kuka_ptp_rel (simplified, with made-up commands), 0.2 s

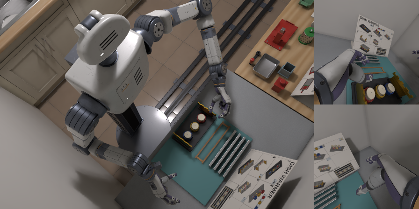R joints -16 13 -2 132 -7 -63 83, 471 -245 206, 57 42 -70, 58 -82 -2, 96, tips 15 -11 123, 23 104 125, 7 105 125, -10 40 66, -22 39 60. L joints 25 64 -69 100 11 16 107, 454 179 145, -3 -87 -49, -100 7 -7, 37, tips 15 -21 125, 23 -74 125, 6 -74 125, -10 -40 66, -21 -39 60. Torso joints 896. Base. Camera 510 -263 1421, -25 24 -94, 84 54 -9

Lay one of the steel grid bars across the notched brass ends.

R: PTP_REL {A1 -0.01, A2 0.05, A3 0.07, A4 -0.03, A5 0.10, A6 0.05, A7 0.01}
L: PTP_REL {A1 7.23, A2 -2.26, A3 -4.56, A4 4.95, A5 -3.48, A6 -16.41, A7 -1.29}
L: GRIP(19.1)
L: SET_thumb({thumb_x -0.1, thumb_y -5.6, thumb_z 0.0})
L: SET_index({index_x 0.0, index_y 7.2, index_z 0.1})
L: SET_middle({middle_x 0.0, middle_y 7.6, middle_z 0.1})
